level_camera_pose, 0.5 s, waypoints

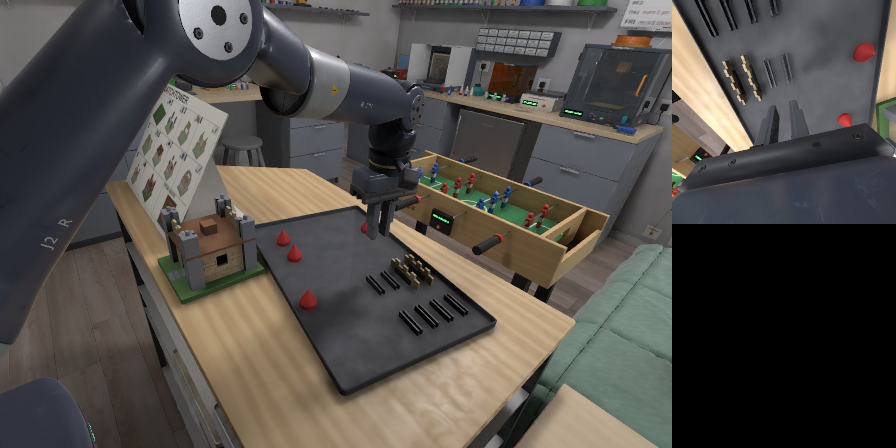R 97 323 550, 0 100 0, -87 0 -50, 17. Base. Camera 429, 3 50 87, 100 -6 0
R524581387500600500413500450017 B500500500

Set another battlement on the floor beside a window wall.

R540593386500600500412500453017
